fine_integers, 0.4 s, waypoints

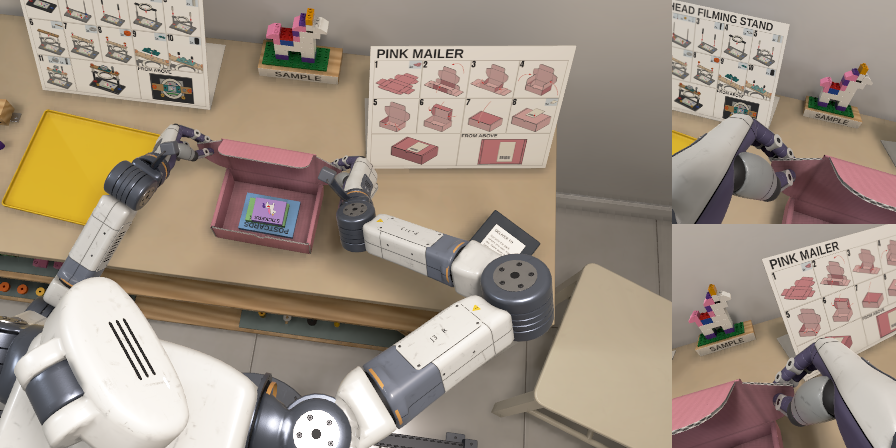R 590 -126 166, 32 62 -72, 88 -48 -3, 0, tips 13 40 123, 23 51 125, 7 55 126, -10 42 56, -22 42 51. L 581 143 167, 37 -59 -72, -84 -54 2, 0, tips 14 -40 124, 24 -51 125, 7 -56 126, -10 -42 56, -22 -41 51. Base. Camera 48 -254 1330, 34 8 -94, 23 -97 0
59007,-12644,16624,-22374,-13068,-8800,0,1307,4012,12346,2295,5126,12488,671,5519,12633,-1010,4175,5646,-2185,4176,5108,58075,14311,16663,22966,-12340,9162,0,1355,-4017,12380,2377,-5102,12521,662,-5595,12595,-1039,-4220,5645,-2174,-4122,5125,0,0,0

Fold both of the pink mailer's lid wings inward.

57602,-11507,16573,-24678,-9949,-10272,0,1700,5236,11866,2167,4547,12253,557,4474,12105,-1003,4265,5608,-2144,4168,5095,56718,13144,16504,25292,-9069,10408,0,1838,-5190,11963,2181,-4477,12238,553,-4615,12131,-1062,-4241,5626,-2121,-4101,5131,0,-5,0
